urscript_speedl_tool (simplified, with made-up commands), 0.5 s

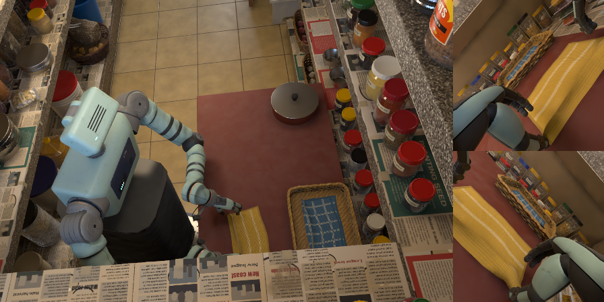R -115 1422 391, 10 100 1, 99 -10 13, 45, tips 13 10 104, 18 68 105, 4 68 105. L -139 1421 591, 10 99 0, -99 10 1, 44, tips 13 -11 105, 18 -67 106, 4 -68 105. Base. Camera 2270, -9 85 52, 99 11 0

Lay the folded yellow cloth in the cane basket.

right: speedl(in_tool([-0.002, -0.002, 0.067, -0.02, 0.02, -0.06]), a=5)
right: rq_move(113)
right: set_thumb([0.000, 0.000, 0.000])
right: set_index([0.000, 0.000, 0.000])
right: set_middle([0.000, 0.000, 0.000])
left: speedl(in_tool([0.014, 0.019, 0.064, 0.02, 0.00, -0.07]), a=5)
left: rq_move(116)
left: set_thumb([0.000, 0.000, 0.000])
left: set_index([0.000, 0.000, 0.000])
left: set_middle([0.000, 0.000, 0.000])
set_base([0.000, 0.000, 0.000])
